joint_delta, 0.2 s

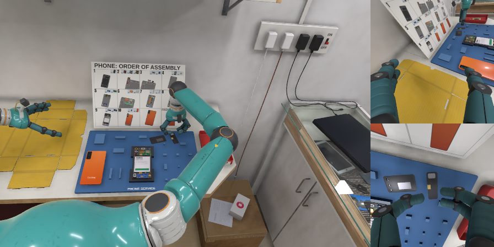R joints 97 73 -65 77 92 -93 106, 586 -362 43, 0 -1 -100, 19 -98 1, 27, tips 0 -23 130, 12 22 130, -12 22 131. L joints 90 84 -60 110 -65 32 -125, 580 127 154, 43 -75 -50, -90 -40 -18, 126, tips 0 75 145, 12 -74 147, -12 -74 147. Torso joints 404. Base. Camera -247 -166 849, 73 -21 -65, -19 -98 11

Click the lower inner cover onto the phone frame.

R493495498491493509491500t500500500i500500500m500499500 L500500500500500500500500t500500500 B500500500
